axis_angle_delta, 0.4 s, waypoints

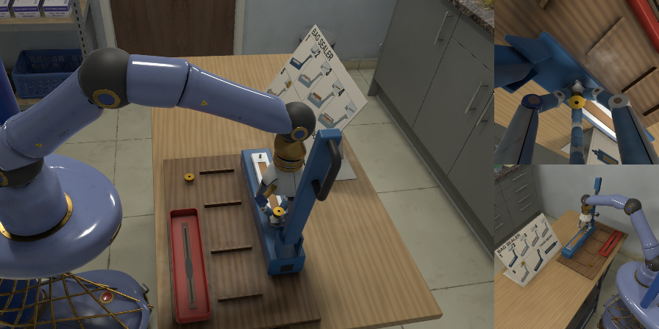R 603 104 108, -1 0 -100, -60 80 0, 24, tips 0 -19 147, 17 9 147, -18 11 146. Base. Camera 619 -518 818, -11 72 -68, 97 21 7

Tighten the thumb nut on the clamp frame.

position: -0.1 0.1 -0.1; rotation: 0.00 0.00 -1.00 45.4; gripper: 0.5; thumb: 0.0 1.4 -0.7; index: -1.8 -0.9 -1.1; middle: 1.9 -1.2 -1.1
base: 0.0 0.0 0.0
